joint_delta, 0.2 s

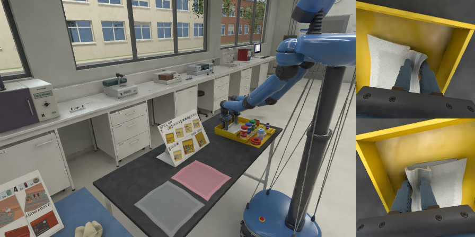R joints -2 25 61 0 -92 -88, 560 -196 38, -10 0 -100, -100 0 10, 22. L joints -25 38 39 3 -82 -65, 560 -18 36, -10 0 -100, 100 0 -10, 22. Torso joints 816. Base. Camera -240 1440 832, 63 -67 -39, -74 -68 -3

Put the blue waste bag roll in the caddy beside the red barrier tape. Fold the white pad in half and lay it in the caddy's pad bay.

R500494511500511500500 L499495510494505503500 B500500500
